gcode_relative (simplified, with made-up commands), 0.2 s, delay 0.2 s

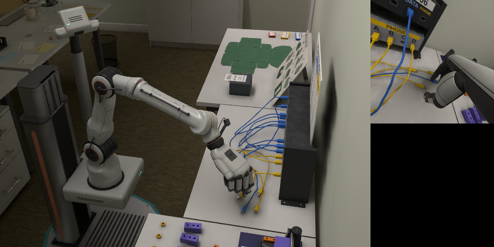R 688 -156 57, 5 3 -100, 87 -50 3, 27, tips 21 32 176, 21 100 178, 9 62 106, -14 57 94, -30 55 84. Base. Camera 818 -1356 1144, -22 81 -55, 97 24 -3

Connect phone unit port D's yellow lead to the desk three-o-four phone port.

G91 G1 X2.2 Y1.3 Z-8.2 A0.4 B-0.3 C0.5 S21.2
M100 (thumb) 0.1 -3.4 0.0
M100 (index) 0.1 2.8 0.1
